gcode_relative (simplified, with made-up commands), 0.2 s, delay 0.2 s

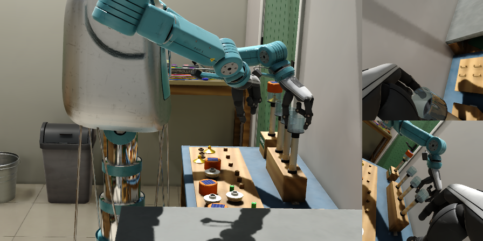R 345 -288 1063, 16 21 -97, 59 77 26, 21, tips 15 22 124, 15 72 126, 6 43 74. L 521 -95 988, 1 -2 -100, -76 65 -2, 28, tips 14 -16 124, 16 -74 125, 6 -45 62. Base. Camera 134 -1652 1404, 3 97 -26, 100 -2 3

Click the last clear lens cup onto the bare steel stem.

T1 G91 G1 X0.0 Y0.0 Z0.0 A0.0 B0.0 C0.0 S20.5
T2 G91 G1 X0.6 Y-0.5 Z3.7 A0.0 B0.0 C0.0 S30.5
T2 M100 (thumb) -0.4 5.8 0.6
T2 M100 (index) -0.5 -4.7 0.6
